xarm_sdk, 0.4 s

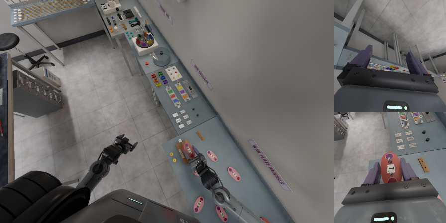R 298 -107 174, 58 56 -58, 71 -71 3, 55. L 230 292 183, 44 5 -90, 19 97 15, 94. Base. Camera 213 18 984, 34 12 -93, 32 -95 0
right.set_servo_cartesian([298.0, -107.4, 173.5, 177.1, -54.1, 47.5])
right.set_gripper_position(494)
left.set_servo_cartesian([230.5, 291.7, 183.5, 170.8, 24.7, 165.3])
left.set_gripper_position(850)
base.move(0.0, 0.0, 0.0)

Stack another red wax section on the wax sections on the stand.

right.set_servo_cartesian([298.6, -107.1, 125.6, 179.7, -52.2, 45.4])
right.set_gripper_position(406)
left.set_servo_cartesian([230.3, 291.2, 183.4, 170.8, 24.7, 165.3])
